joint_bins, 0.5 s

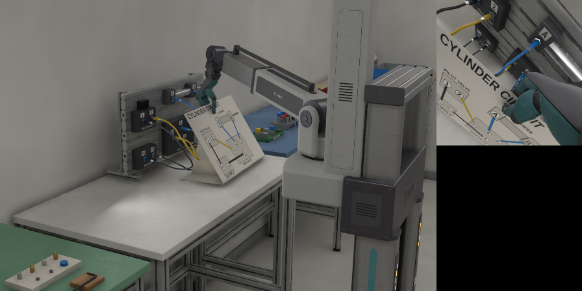R joints 30 100 189 8 -93 -35, 630 -301 239, -44 -2 -90, 89 12 -44, 0, tips 15 42 122, 20 53 121, 5 52 122, -12 51 120, -27 63 107. Torso joints 697. Base. Camera -571 1953 809, 44 -85 -27, -89 -46 0

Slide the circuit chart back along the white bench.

130 131 116 135 144 131 0 128 128 128 128 128 128 128 128 128 128 128 128 128 128 128 128 128 128 128
